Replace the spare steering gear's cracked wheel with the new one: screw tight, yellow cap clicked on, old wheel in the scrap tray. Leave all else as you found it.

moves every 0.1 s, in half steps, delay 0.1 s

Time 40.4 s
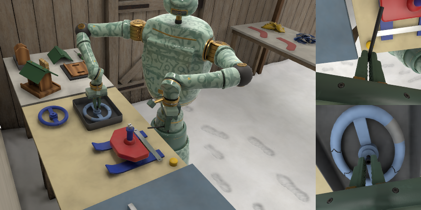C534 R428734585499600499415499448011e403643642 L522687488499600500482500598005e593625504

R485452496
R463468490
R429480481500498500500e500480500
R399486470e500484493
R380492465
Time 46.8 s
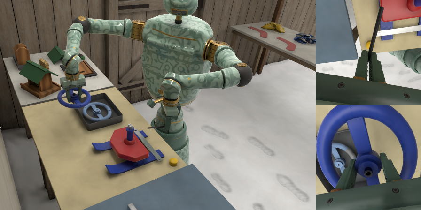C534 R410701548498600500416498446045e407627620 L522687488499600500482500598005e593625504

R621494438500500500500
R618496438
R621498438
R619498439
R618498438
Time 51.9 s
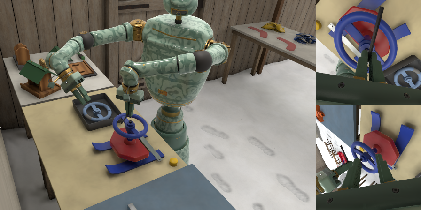C534 R432678512562571465439571535030e414641602 L481688510500600500406500533005e552618513

hold
hold
L504514505
L506526508
L505528506502500499500
L501522502e496508501
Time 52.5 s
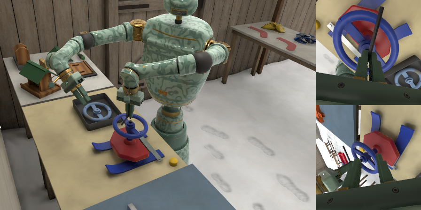C534 R432679512561571465439571536030e414642602 L482691510500600500406500534005e552619513

L500512500500494500500
L499502498498492501500
L502500499500504500500
L503500500500514500500
L504500502500504500500
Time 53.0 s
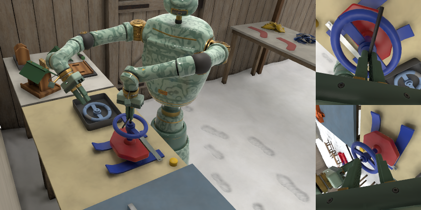C534 R432679512561571465439571536030e414641602 L482694510500600501405500532005e552620513

L504500505500488500500
L501500504500496500500
L498500504500512500500
L498500501500504500500
L500502500500490500500
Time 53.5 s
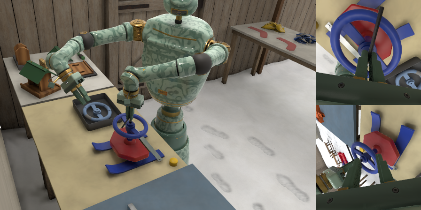C534 R432679512561571465439571536030e414641602 L482695511499600500406499535005e552620513

L501504502500500500500
L501504502500520500500
L501504502500520500500
hold
hold
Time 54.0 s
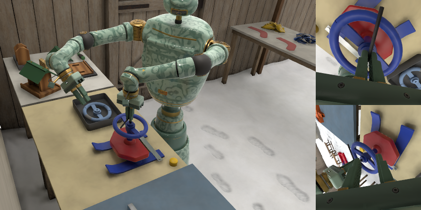C534 R432679512561571465439571536030e414641602 L482695511499600500409499541005e552622513

L501502502502512499500
L500502503502526499500
L500502503500544500500
L498502504500556500500
L500502503499548498500
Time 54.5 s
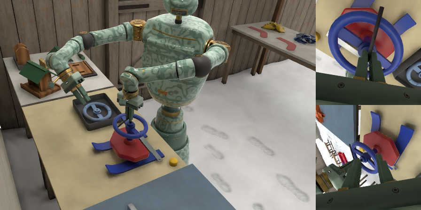C534 R432679512561571465439571536030e414641602 L481695511499600501418499557005e552623512

L500502503499532498540
L501502502500516500540
L501500502500506500540
L501498502500500500525
hold
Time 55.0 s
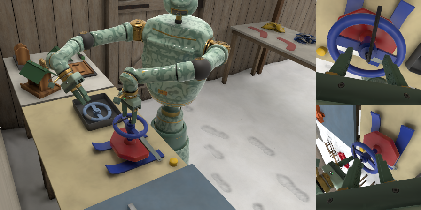C534 R432679512561571465439571536030e414641602 L481696511500600500435500576063e552626512

hold
L499498498
L488498491
L471500484
L442500488
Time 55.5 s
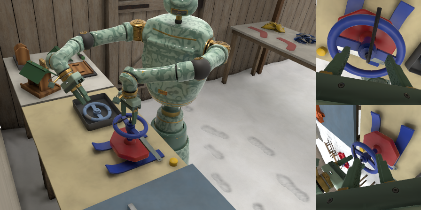C534 R432679512561571465439571536030e414641602 L480695510500600500435500576070e551626512

L420500502
L422500533
L444500566
L480498594e485478516
L515496608
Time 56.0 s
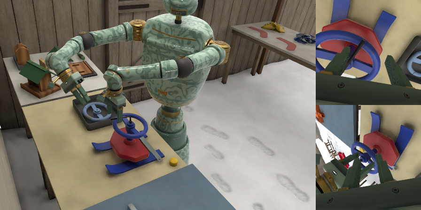C534 R432679512561571465439571536030e414641602 L463696516500600501435500576070e534630523

L562498591
L598500559
L614500506
L610498457
L576500414
